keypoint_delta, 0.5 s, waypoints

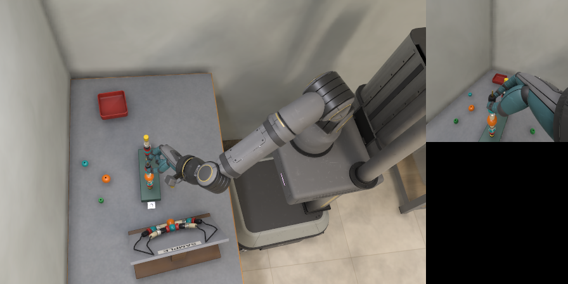R -56 993 381, -65 74 -15, -22 0 97, 3, tips 13 29 104, 13 51 105, 6 37 59. Base. Camera 1959, 10 90 42, 99 -11 0

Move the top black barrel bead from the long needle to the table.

R499433514499501505501501496t501510497i502489497m500500495 B500500500
